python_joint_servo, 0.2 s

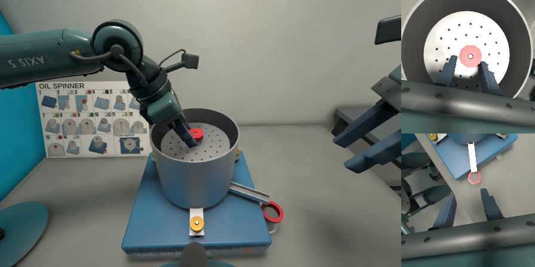R joints 108 77 -63 131 -53 99 -5, 283 -233 323, 12 32 -94, 94 -35 0, 44. L joints 110 35 -90 111 -71 69 1, 407 16 261, 11 -43 -90, -97 -24 0, 39. Torso joints 273. Base. Head -2 38. Camera 116 -2 493, 79 -3 -62, -3 -100 0
right.servo_j([1.882, 1.337, -1.101, 2.283, -0.926, 1.720, -0.079])
right.gripper.move(0.044)
left.servo_j([1.914, 0.613, -1.569, 1.944, -1.245, 1.197, 0.016])
left.gripper.move(0.039)
torso.move(0.273)
base.move(0.000, 0.000, 0.000)
head.move(-0.034, 0.665)

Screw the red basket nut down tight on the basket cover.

right.servo_j([1.881, 1.341, -1.101, 2.284, -0.926, 1.720, -0.081])
left.servo_j([1.920, 0.549, -1.576, 1.912, -1.255, 1.185, 0.046])
